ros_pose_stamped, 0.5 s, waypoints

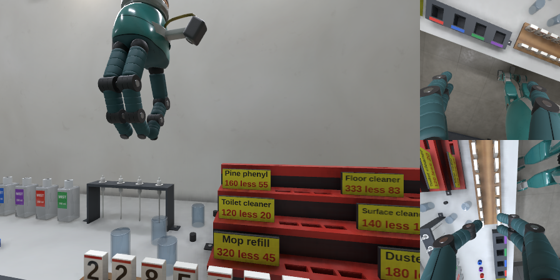R 453 51 261, -4 1 -100, -95 31 4, 25, tips 0 -22 146, 12 20 147, -12 20 147. L 364 319 294, 0 0 -100, 0 -100 0, 126, tips 0 75 145, 12 -74 147, -12 -74 147. Base. Head -6 0. Camera 200 -10 244, 99 -10 0, -10 -99 0
right_pose: {position: {x: 0.4532, y: 0.0515, z: 0.2606}, orientation: {x: 0.587, y: -0.809, z: -0.015, w: 0.013}}
right_gripper: {position: 0.0249}
right_thumb: {thumb_x: 0.0000, thumb_y: -0.0220, thumb_z: 0.1457}
right_index: {index_x: 0.0115, index_y: 0.0201, index_z: 0.1467}
right_middle: {middle_x: -0.0115, middle_y: 0.0201, middle_z: 0.1467}
left_pose: {position: {x: 0.3642, y: 0.3194, z: 0.2944}, orientation: {x: -1.000, y: 0.000, z: -0.001, w: 0.001}}
left_gripper: {position: 0.1261}
left_thumb: {thumb_x: 0.0000, thumb_y: 0.0751, thumb_z: 0.1454}
left_index: {index_x: 0.0115, index_y: -0.0741, index_z: 0.1465}
left_middle: {middle_x: -0.0115, middle_y: -0.0741, middle_z: 0.1465}
base: {forward: 0.0000, left: 0.0000, turn_left: 0.000}
head: {pan: -0.101, tilt: 0.001}

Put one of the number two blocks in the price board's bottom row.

right_pose: {position: {x: 0.4509, y: 0.0526, z: 0.2623}, orientation: {x: 0.581, y: -0.814, z: -0.015, w: 0.008}}
right_gripper: {position: 0.0252}
right_thumb: {thumb_x: 0.0000, thumb_y: -0.0221, thumb_z: 0.1458}
right_index: {index_x: 0.0115, index_y: 0.0204, index_z: 0.1468}
right_middle: {middle_x: -0.0115, middle_y: 0.0204, middle_z: 0.1468}
left_pose: {position: {x: 0.3621, y: 0.3195, z: 0.2946}, orientation: {x: -1.000, y: 0.000, z: 0.000, w: 0.000}}
base: {forward: 0.0092, left: -0.0017, turn_left: 0.012}
